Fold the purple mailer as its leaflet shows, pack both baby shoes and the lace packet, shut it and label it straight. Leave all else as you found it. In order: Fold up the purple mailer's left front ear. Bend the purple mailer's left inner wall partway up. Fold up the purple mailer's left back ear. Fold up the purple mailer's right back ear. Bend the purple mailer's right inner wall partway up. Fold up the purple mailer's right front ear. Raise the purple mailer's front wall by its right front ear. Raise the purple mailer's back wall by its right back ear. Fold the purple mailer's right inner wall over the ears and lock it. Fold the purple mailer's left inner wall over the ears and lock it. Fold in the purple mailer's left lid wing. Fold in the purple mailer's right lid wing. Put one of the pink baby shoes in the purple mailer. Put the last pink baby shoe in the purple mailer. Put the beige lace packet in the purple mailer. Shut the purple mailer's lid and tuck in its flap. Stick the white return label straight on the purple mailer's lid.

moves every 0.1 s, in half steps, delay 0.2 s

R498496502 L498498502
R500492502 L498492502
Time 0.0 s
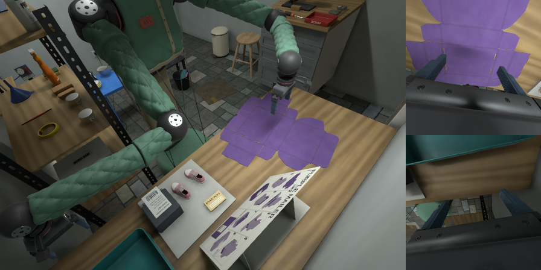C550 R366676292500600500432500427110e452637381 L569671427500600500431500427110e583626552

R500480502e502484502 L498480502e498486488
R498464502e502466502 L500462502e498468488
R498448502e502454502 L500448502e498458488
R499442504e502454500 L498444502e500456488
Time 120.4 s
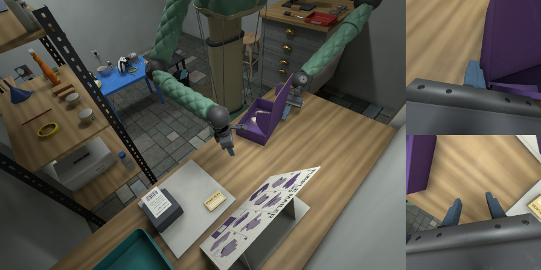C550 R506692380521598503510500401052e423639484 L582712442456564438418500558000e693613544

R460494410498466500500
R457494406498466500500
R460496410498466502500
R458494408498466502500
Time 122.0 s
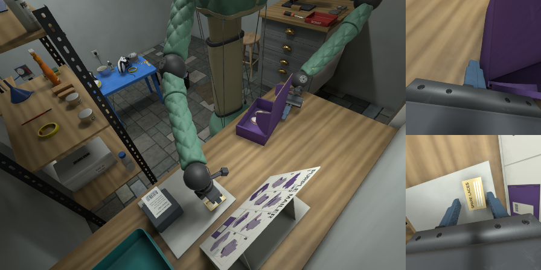C550 R486705335516598513562500422068e455619451 L582712442456564438418500558000e693613544

R500526510
R498506509
hold
hold
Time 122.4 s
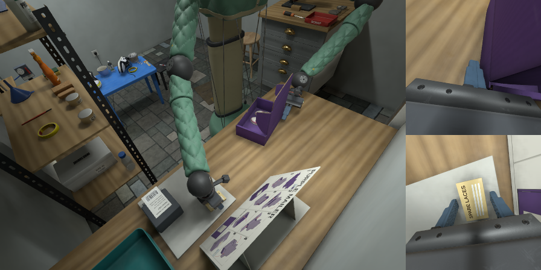C550 R486713336516598513562500422068e459620450 L582711442456564438418500558000e693613544

hold
R501496506500500500496
hold
R501494506
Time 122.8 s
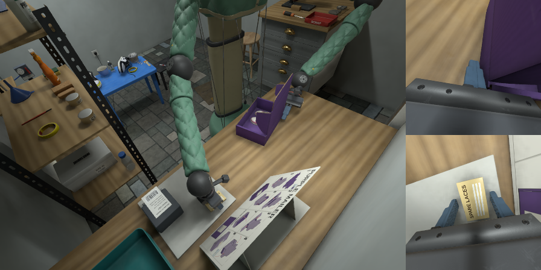C550 R486713336516598513562500422068e460620450 L582712442456564438418500558000e693613544

hold
hold
hold
R501494506498500500496
hold
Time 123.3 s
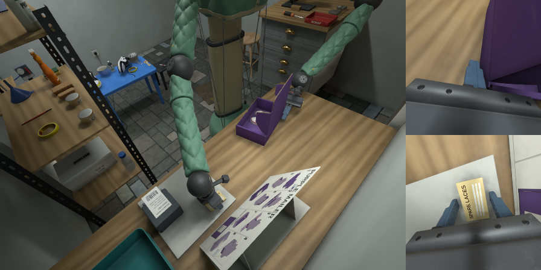C550 R486713336516598513562500422064e460620450 L582711442456564438418500558000e693613544

R499494506500500500496
hold
R501494506500500500496
hold
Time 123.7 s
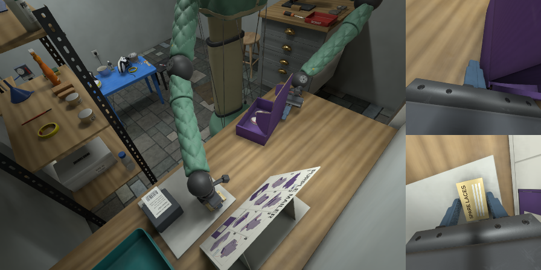C550 R486713336516598513562500422056e460620450 L582712442456564438418500558000e693613544

R501492506500502500496
hold
R499494506498500500496
hold
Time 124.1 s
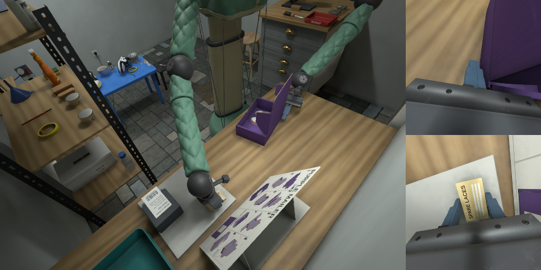C550 R486713336516598513562500421049e460620450 L582712442456564438418500558000e693613544

hold
hold
R501482506
R501468506
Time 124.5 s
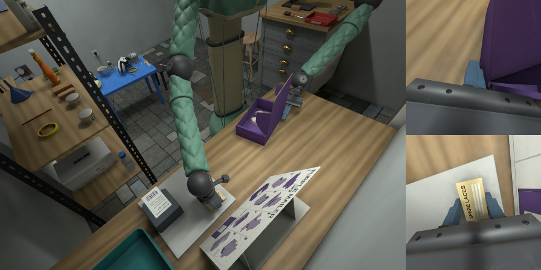C550 R486713336516598512562500422049e459620450 L582711442456564438418500558000e693613544

R505446513
R511424524500502498500
R512408532500506498500
R516410540502512498500
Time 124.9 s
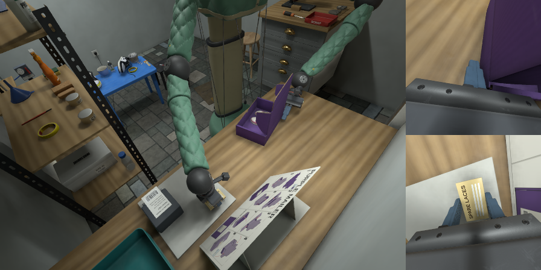C550 R487706337515598512562500422049e450622454 L582712442456564438418500558000e693613544

R525438556502524498500
R533476573502534500500
R537496583502536500500
R537496583502538498500
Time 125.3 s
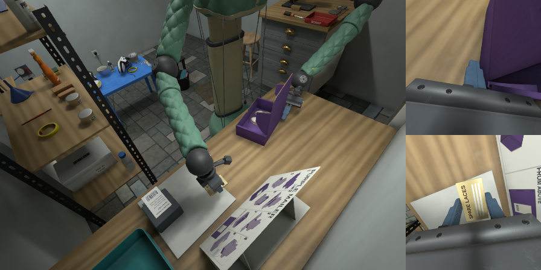C550 R491691347517598509552499414049e437626463 L582711442456564437418500558000e694613544

R538496582502538498500
R537496584500538498500e476532545
R537494583500538500500
R535494585502538500500
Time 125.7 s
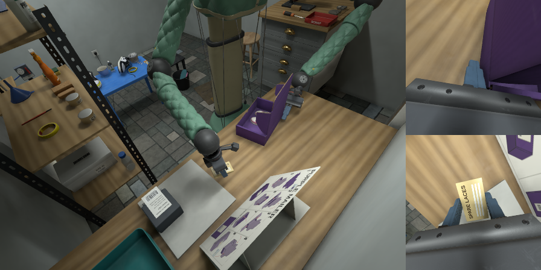C550 R499691363520598505526499404049e427634475 L582712442456564438418500558000e693613544

R537496583502536500500
R537496583500538500500
R537496583500538498500
R535496583502538498500
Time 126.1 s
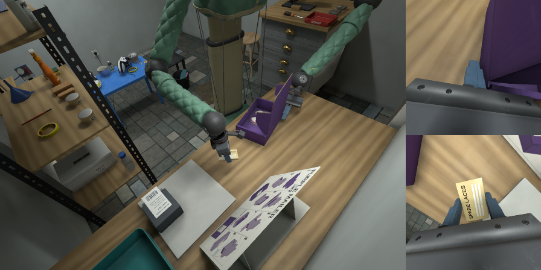C550 R506690380520598499499499400049e422640486 L582712442456564438418500558000e693613544

R534494581502538500500
R536496581500536500500
R543498583500536500500
R547498585500538500500e528546548
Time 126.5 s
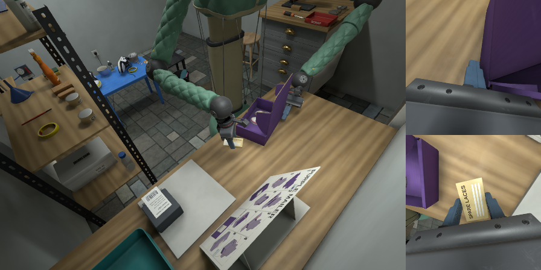C550 R514690397520598493471500404049e420647498 L582711442456564438418500558000e693613544

R551496586500536500500e537548546
R555498585500532500500
R566502579500520500500
R573510569
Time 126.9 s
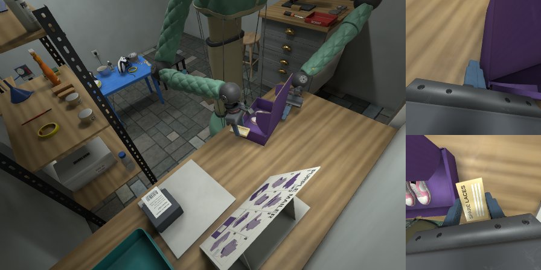C550 R524690414518598488447499415049e425656509 L582712442456564438418500558000e693613544

R572526557
R561542543
R538562525
R516576511
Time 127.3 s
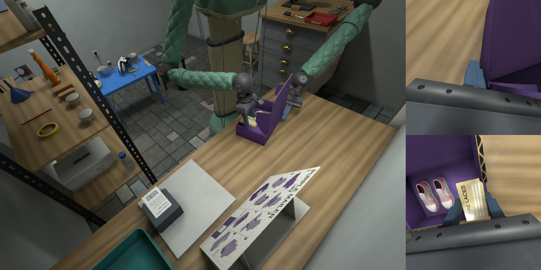C550 R539694427517598487442499419049e433662513 L582712442456564438418500558000e693613543

R505578505
R500566502
R500544502
R500524502
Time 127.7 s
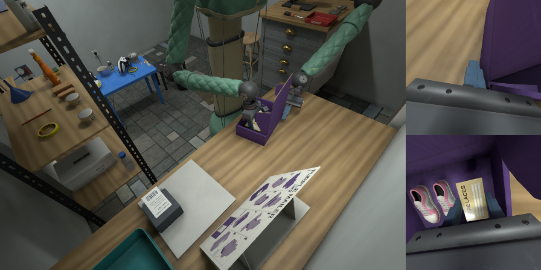C550 R542710429517598487442500418049e435665517 L582712442456564438418500558000e693613544

R500508502
hold
hold
hold
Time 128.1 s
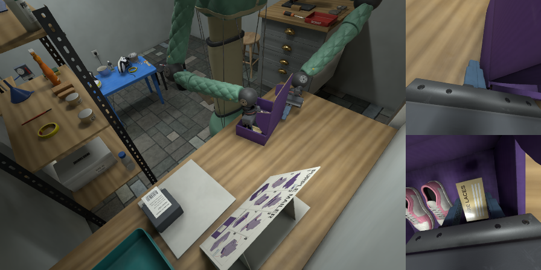C550 R542715429517598487442499418049e436665518 L582712442456564438418500558000e693613544

R498496502500500500510
R500496502500500500507
R500496502
hold
R500488502
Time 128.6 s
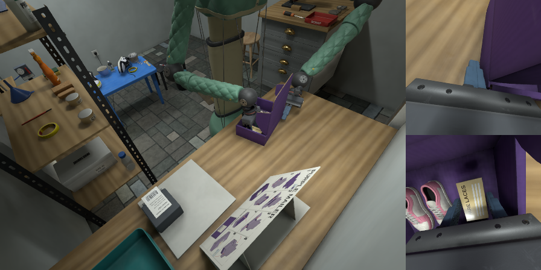C550 R542715429517598487442500418056e436665518 L582712442456564438418500558000e693613544

R500470502
R499442504e506498487
R495414507498498500500e499492482
R492394514488488500500e478482480
